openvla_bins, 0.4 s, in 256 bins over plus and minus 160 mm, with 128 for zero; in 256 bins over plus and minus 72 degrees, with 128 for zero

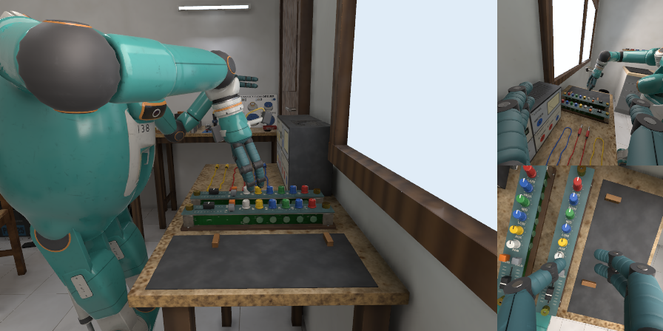R 4 30 644, 28 92 29, 30 20 -93, 39, tips 0 -29 146, 12 27 146, -12 28 147. L -48 -297 1061, 28 30 -91, -96 4 -28, 126, tips 0 75 145, 12 -74 147, -12 -74 147. Base. Camera 314, -2 -97 -25

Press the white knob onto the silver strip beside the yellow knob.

138 124 83 125 116 91 80 128 128 128 128 128 128 128 128 128 128 128 128 128 128 128 255 128 128 128 128 128 128 128 128 128 128 128 128
